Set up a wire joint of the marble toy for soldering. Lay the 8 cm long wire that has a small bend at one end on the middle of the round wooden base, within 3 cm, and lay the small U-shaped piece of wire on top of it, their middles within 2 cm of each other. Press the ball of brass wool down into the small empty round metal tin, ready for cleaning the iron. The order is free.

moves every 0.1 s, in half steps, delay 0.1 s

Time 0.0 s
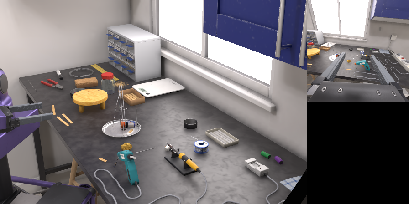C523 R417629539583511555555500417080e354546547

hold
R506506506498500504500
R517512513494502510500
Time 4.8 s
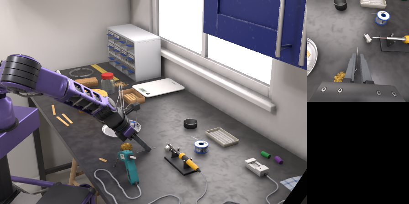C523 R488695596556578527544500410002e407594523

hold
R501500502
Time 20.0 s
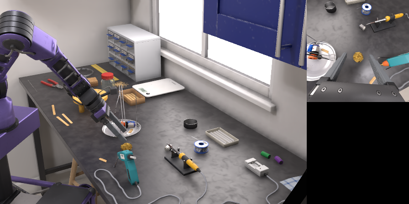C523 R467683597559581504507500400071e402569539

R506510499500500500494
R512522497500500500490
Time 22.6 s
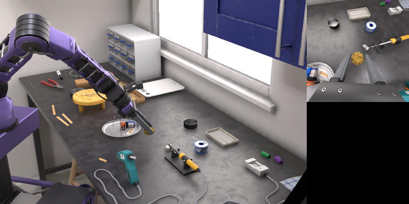C523 R497680606561578509514501401044e414574547

R590500556500490493500
R584500562500490493500
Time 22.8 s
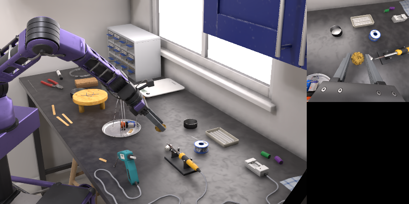C523 R507680612563577512518500402044e420577552

R579502570501492495500e551542544
R573502575501492495500
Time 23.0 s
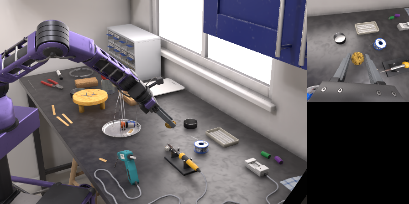C523 R518680622564575515522501402044e426582557

R568502578500492493500
R561502582500492493500
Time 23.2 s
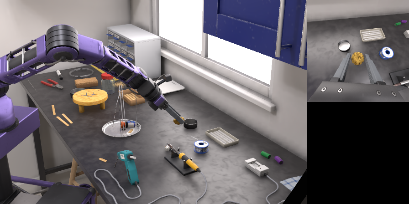C523 R525680631565574517525500403044e431586563

R552504578501492495500
R538504561501494497500
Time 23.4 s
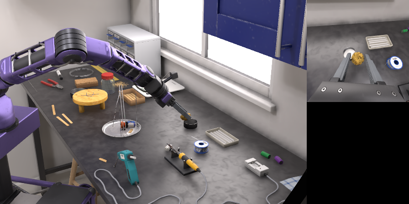C523 R529680638566573519527500404044e435590570

R526504541501496497500
R511502519
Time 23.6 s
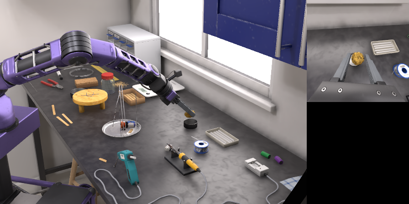C523 R532681643566572520529500404044e437593573

R503502505
hold
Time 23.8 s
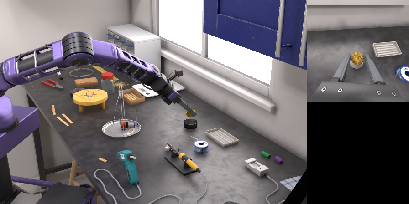C523 R533681644566572520529500404044e437593574

hold
R498516501
R498532501
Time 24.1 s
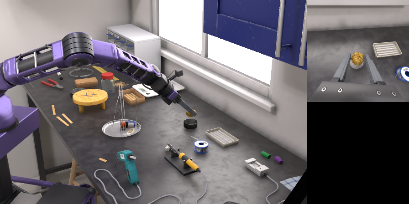C523 R533681644567572520529500404044e437594574

R498538501
R498532501
